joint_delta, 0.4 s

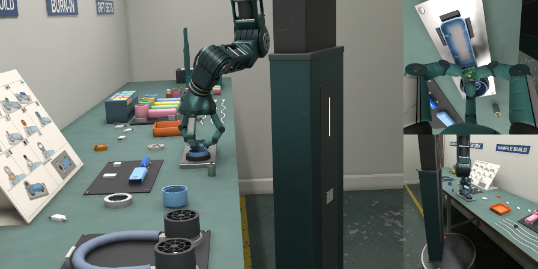R joints -97 -22 113 -38 -104 -74, 129 148 30, 0 0 -100, -97 26 0, 26, tips 0 -25 136, 16 9 136, -18 10 136. Torso joints 765. Base. Camera -669 1327 379, 54 -81 -21, -84 -55 -5

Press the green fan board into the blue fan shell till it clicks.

R500500499500501500516t500494501i509506501m493504501 B500500500
